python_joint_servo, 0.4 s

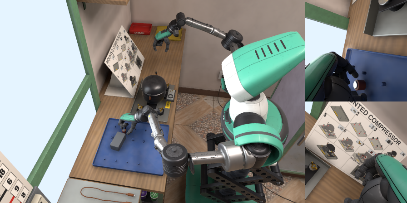R joints 99 93 -66 102 89 -75 9, 486 -477 1038, -1 0 -100, 100 0 -1, 30, tips 15 16 125, 15 78 125, 6 44 74, -10 40 66, -21 39 59. L joints 98 18 -104 88 38 -60 45, 624 -8 823, 32 34 -88, -80 60 -6, 21, tips 15 -22 124, 15 -72 125, 6 -43 74, -10 -40 66, -22 -39 60. Torso joints 191. Base. Camera 374 719 1848, 9 -68 -73, -99 -14 0
right.servo_j([1.719, 1.623, -1.154, 1.775, 1.553, -1.306, 0.161])
right.gripper.move(0.030)
right.move_thumb(0.015, 0.016, 0.125)
right.move_index(0.015, 0.078, 0.125)
right.move_middle(0.006, 0.044, 0.074)
right.move_ring(-0.010, 0.040, 0.066)
right.move_little(-0.021, 0.039, 0.059)
left.servo_j([1.716, 0.323, -1.819, 1.538, 0.662, -1.053, 0.779])
left.gripper.move(0.021)
left.move_thumb(0.015, -0.022, 0.124)
left.move_index(0.015, -0.072, 0.125)
left.move_middle(0.006, -0.043, 0.074)
left.move_ring(-0.010, -0.040, 0.066)
left.move_little(-0.022, -0.039, 0.060)
torso.move(0.191)
base.move(0.000, 0.000, 0.000)

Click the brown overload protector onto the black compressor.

right.servo_j([1.721, 1.622, -1.152, 1.774, 1.553, -1.309, 0.161])
right.gripper.move(0.031)
right.move_thumb(0.015, 0.015, 0.125)
left.servo_j([1.735, 0.325, -1.825, 1.550, 0.674, -1.056, 0.785])
left.gripper.move(0.010)
left.move_thumb(0.015, -0.030, 0.125)
left.move_index(0.015, -0.065, 0.125)
left.move_middle(0.006, -0.044, 0.074)
